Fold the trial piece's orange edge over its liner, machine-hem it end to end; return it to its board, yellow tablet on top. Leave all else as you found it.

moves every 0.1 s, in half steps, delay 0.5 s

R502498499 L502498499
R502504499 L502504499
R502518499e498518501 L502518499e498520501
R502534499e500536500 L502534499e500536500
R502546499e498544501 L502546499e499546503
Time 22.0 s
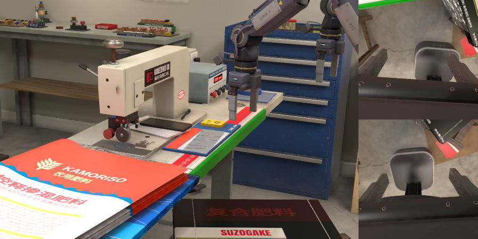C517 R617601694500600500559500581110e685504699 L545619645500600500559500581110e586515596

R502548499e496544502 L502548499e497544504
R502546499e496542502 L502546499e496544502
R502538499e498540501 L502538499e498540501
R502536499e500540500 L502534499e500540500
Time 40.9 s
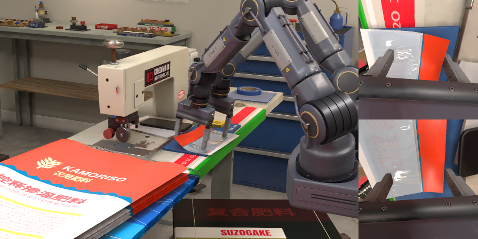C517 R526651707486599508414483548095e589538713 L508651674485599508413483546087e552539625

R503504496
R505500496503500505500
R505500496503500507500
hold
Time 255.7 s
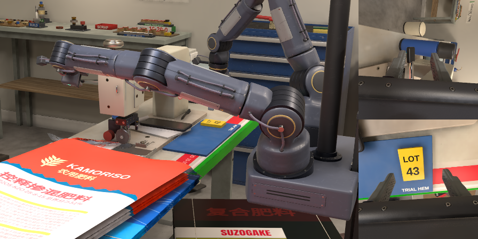C517 R531638737500600502540499592085e566526691 L420599691504543590517411542044e483574594

L505494502
L500502504
L495510507
L490516507
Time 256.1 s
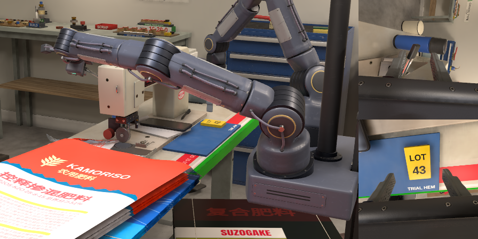C517 R530638736500600500541500591085e566526692 L424592689504543590517411542045e485568590

L492516502
L497506499
hold
hold
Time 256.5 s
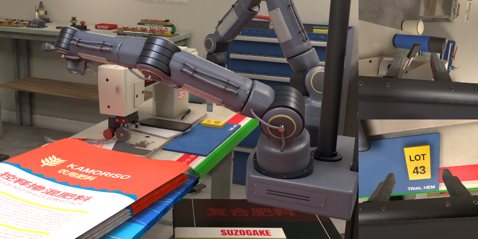C517 R530638736500600500540500591085e566526692 L423592690505542590517410541044e484570592

hold
hold
hold
R501500502 L503496501
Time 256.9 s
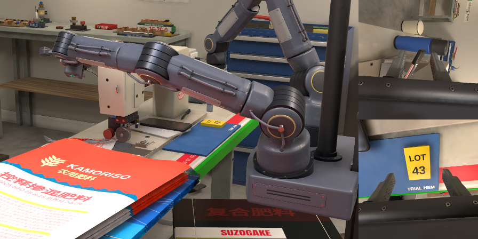C517 R530638736500600500540500591085e566526692 L422594691505542591517410541044e484572593

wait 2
R502498499 L504498498
hold
R502502499500500500495 L503494492
R502522499 L501482464
R500542500 L500472436499502503482
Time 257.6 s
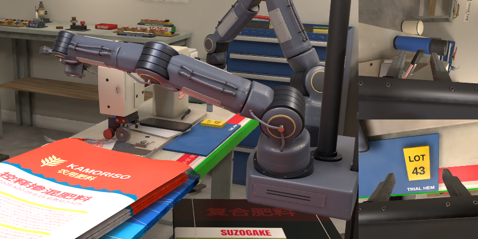C517 R530639737500600500540500591085e566526692 L422594691505542590517410541044e484572593

R500548500 L501476420498506505500
R500544500501498502500 L507492417496512511500e502498448
R500534500 L514520422493526523500e497514461
R500524500 L522546430491540536500
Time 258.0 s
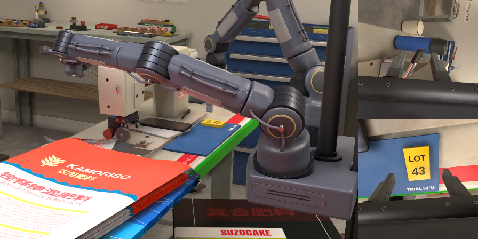C517 R530641737500600500541500591085e565527693 L422593688505542590517410541044e484570591

R502518499 L523560433490546538500
R502514499 L523564433488548539500
L523564433488546539500
L524566435487546542500
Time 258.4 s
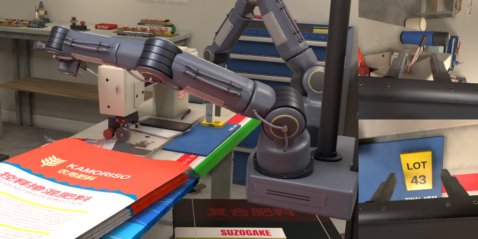C517 R530651737500600500540500592080e559531696 L423593668512547588535416541026e485569579

L522564445487546542500
R503500501500500500465 L522560463488546539500
R501500502 L523558487488546539500
L521556507488544539500
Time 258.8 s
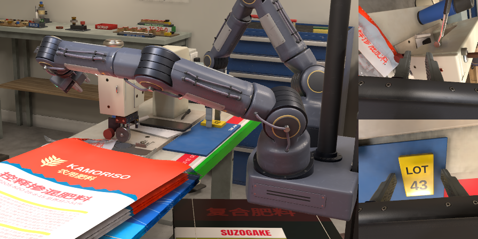C517 R530653737500600500540500592080e557532697 L427606656523558578566432531026e484573575

L522554527489546541500
L522550536488544539500
L521548539488544539500
L517542536489540537500
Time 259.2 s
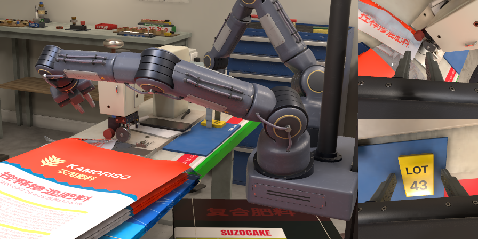C517 R530653737500600500540500592080e557532698 L432619647528572563590458508026e485573573

L514534529492532529500
L510522520494522520500
L507510510
L503502501500502504500
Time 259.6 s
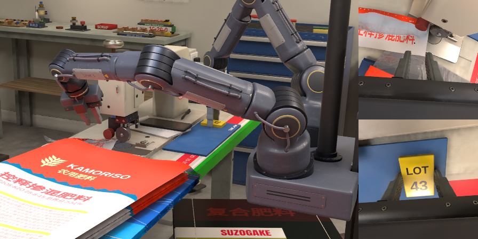C517 R530653737500600500540500592054e557532698 L436631654523585547596486478026e484571579

hold
L502498499500500500500
R502492499 L504502503
R502470499 L510524511
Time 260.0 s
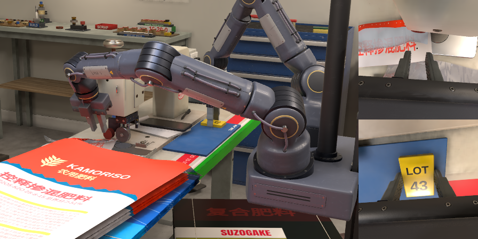C517 R530653737500600500540500592054e557532698 L438637659517591539592500461026e484570583

R503448501 L517544516
R510444511 L517546516
R520448524 L513538514
R536456543e529486510 L509526509e493520503
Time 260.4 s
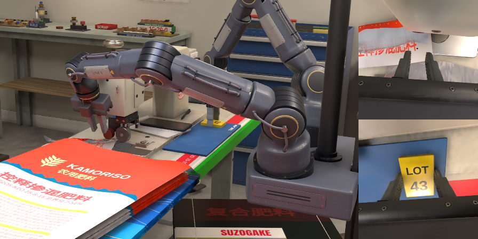C517 R530653737500600500540500592054e558532697 L438638659516591539592500461026e484570583

R545462556 L505516506
R543470553 L504514503
R534480539 L503512501
R516490519 L500506500
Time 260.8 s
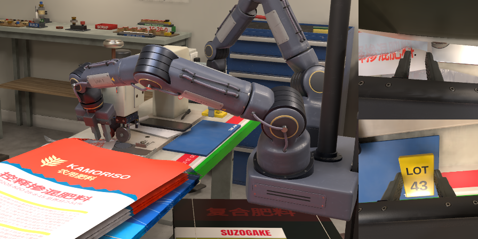C517 R532642739500600500540500592054e565527695 L441647663516591539592500461026e483574584

hold
hold
hold
hold
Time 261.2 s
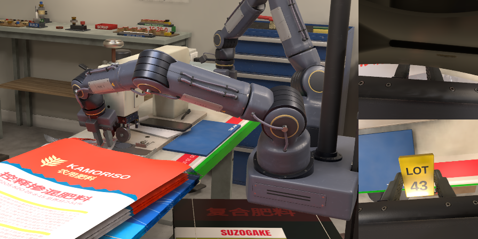C517 R540635750500600500540500592054e572525700 L441651664516591539592500461026e482576585

L502502499500500500492
L502504499500500500490
L502504499500500500490
hold
L504504498500500500490
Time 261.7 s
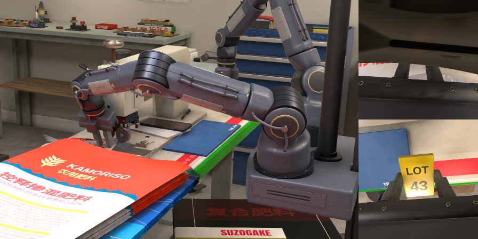C517 R541635751500600500540500592054e572525700 L441651664516591539592500461026e482576585

hold
hold
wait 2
L502504499500500500495
L502504499500500500495
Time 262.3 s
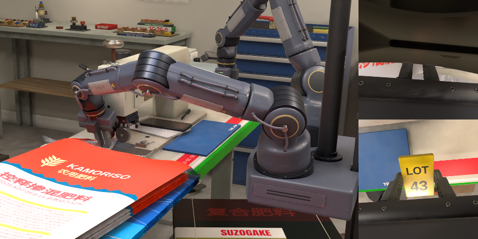C517 R541635751500600500540500592054e571525700 L441651664516591539592500461016e482576585

L502504499500500500495
hold
hold
hold
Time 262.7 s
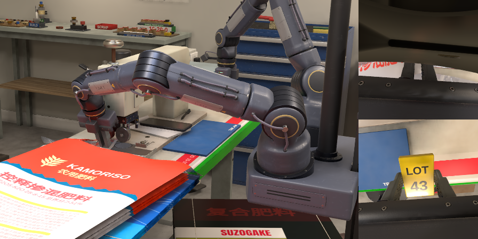C517 R541635751500600500540500592054e571525700 L441651664516591539592500461004e482576585

hold
hold
hold
hold
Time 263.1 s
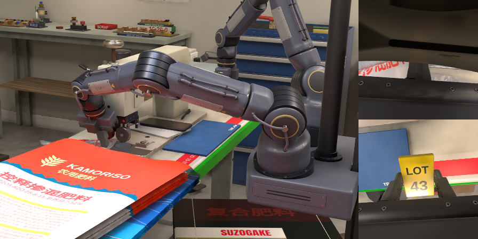C517 R541635751500600500540500592054e572525700 L441651664516590540592500461000e482576584

L503494492
L505484487
L507478479
L512480474
L509490482
L504496494
hold
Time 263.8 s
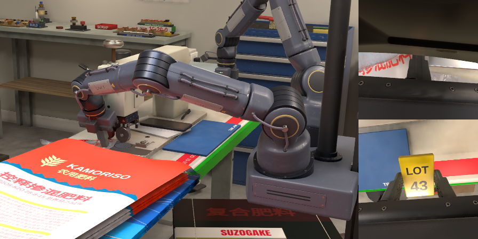C517 R540635751500600500540500592054e572525700 L441650663516590539592500461000e483575583

hold
hold
hold
L479484503502492499526
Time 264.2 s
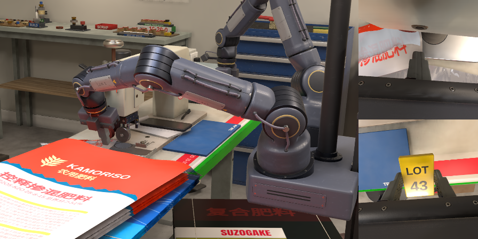C517 R541635751500600500540500592054e572525700 L443647659516590539592500461000e484572580

L455474508504486498500
L435480518504482498500
L424496528502478499500
L423502533501478502500
L429502532501480502500
L443500525503484501500
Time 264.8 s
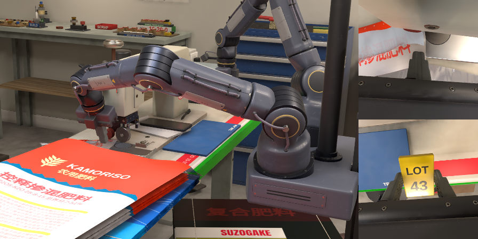C517 R541635751500600500540500592054e572525700 L438644660515590541594500466002e483573582

L461500516500490500500
L481500507500494500500
hold
hold
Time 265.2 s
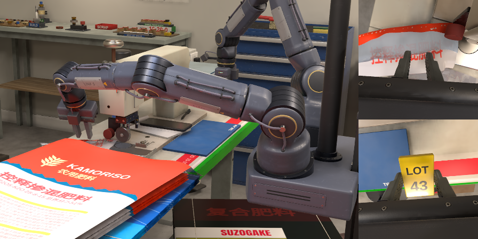C517 R540635751500600500540500592054e572525700 L421644667509589544598500481026e481583597

L502496499
hold
hold
L499516507496494502500
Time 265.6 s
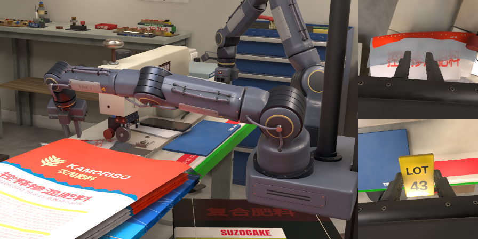C517 R541635751500600500540500592054e572525700 L416645669507589545599499486026e482590607

L495532513492490502500
L496534515492490502500
L497528508
L499520503498496501500
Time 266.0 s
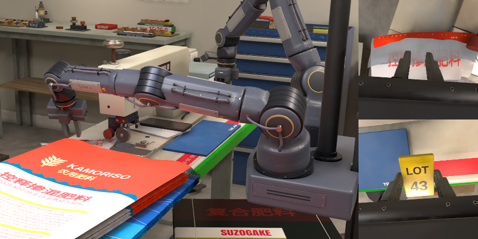C517 R541635751500600500540500592054e572525700 L415645669506589545599500487026e482590607

L501516502
L503512501
L504512500
hold
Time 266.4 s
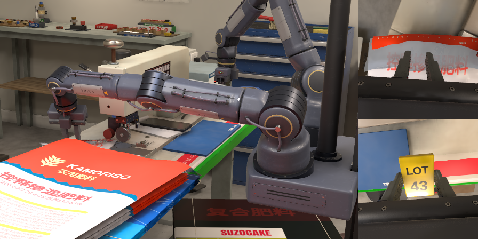C517 R541635751500600500540500592054e572525700 L414651672503591541600500492026e483595614

L504502498
hold
hold
hold
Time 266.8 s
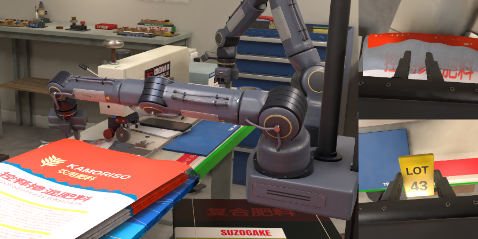C517 R541635751500600500540500592054e572525700 L414654673503591541600500493026e484599616

hold
L504502498500500500491
hold
hold
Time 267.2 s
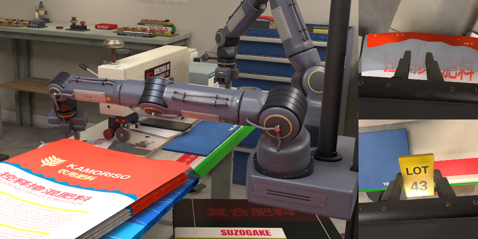C517 R541635751500600500540500592054e572525700 L414654673503591541600500493026e484599617

hold
L504504498500500500494
L505504497
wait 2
L505504497500500500494
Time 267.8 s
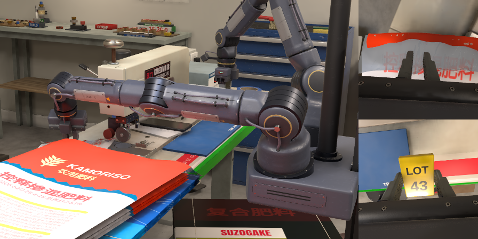C517 R541635751500600500540500592054e572525700 L414654673503591541600500493017e484599617

L504504498500500500494
L503504496498500501495
Le506516517
Le506518517
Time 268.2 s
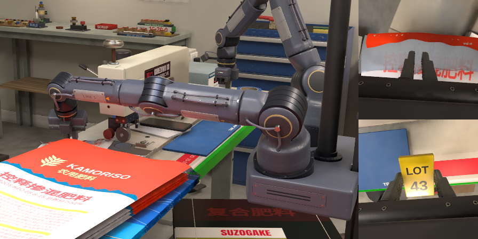C517 R541635751500600500540500592054e572525700 L414654673503591541600500493012e484599616

hold
hold
hold
Le507518519
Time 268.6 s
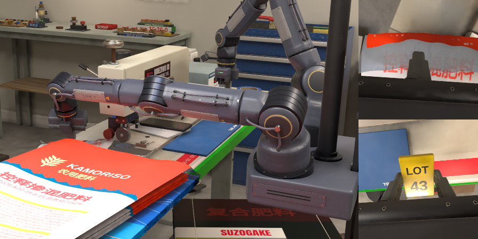C517 R541635751500600500540500592054e572525700 L414654673502591541600501493000e483598615

Le508520521
Le506518517
Le506516517
Le506516517
Le506516517
Le505516515
Le505516515
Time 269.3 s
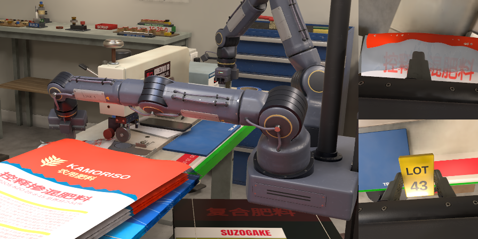C517 R541635751500600500540500592054e572525700 L414654673502591541600501493000e484598616

L509504491500510500500
L516502483500520500500
L523502478499528498500
L525502474499534498500
L528502475500536500500
L528504475500534500500
L525504474499530498500
L524502480499524498500
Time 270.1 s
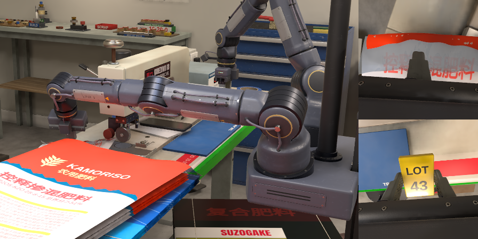C517 R541635751500600500540500592054e572525700 L415654671506591540599501484000e483598615

L519502489500514500500
L512504492
hold
hold
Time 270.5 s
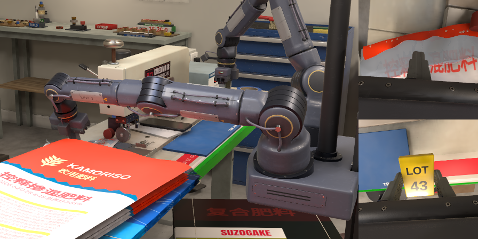C517 R541635751500600500540500592054e572525700 L420654666516591537591501459000e483598613

hold
hold
hold
hold
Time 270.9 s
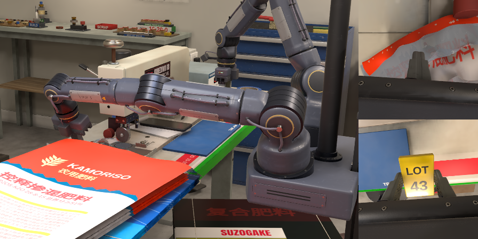C517 R541635751500600500540500592054e572525700 L422654664519591536588501452000e481595608

L502486499496494500512
L500472500492484502520
L496474500492472502500
L493486495490464498500
L492492493488454497500
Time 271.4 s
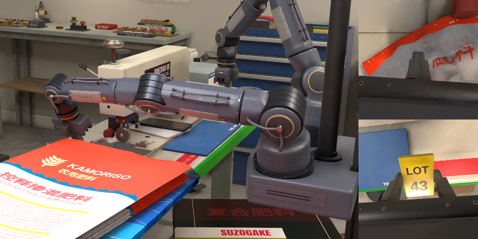C517 R541635751500600500540500592054e572525700 L422654664519591536588501452000e481595608

L489494492485446496500
L489496490485442496500
L489498492485442496504
L492496493485440496500
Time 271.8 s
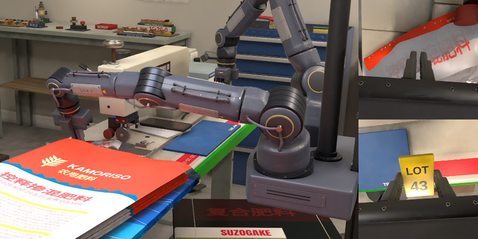C517 R541635751500600500540500592054e572525700 L421651664514593533594498466019e482589606

L494496492485440496500
L498496492485442496500
L505498496487442495500
L508498494487442495500
